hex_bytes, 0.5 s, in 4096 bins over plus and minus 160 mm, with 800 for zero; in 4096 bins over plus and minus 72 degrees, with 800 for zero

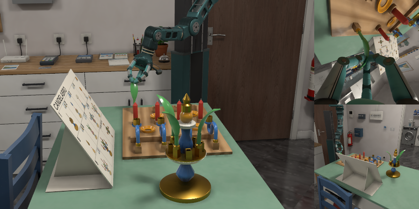R -107 421 1554, -36 60 -71, 6 -74 -66, 3, tips 0 -12 153, 8 5 150, -7 4 150. Base. Camera 571, 0 32 95, 100 1 0

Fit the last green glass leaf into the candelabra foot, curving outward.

8029F26D482480D800E328008008008288018247DC802824800800800
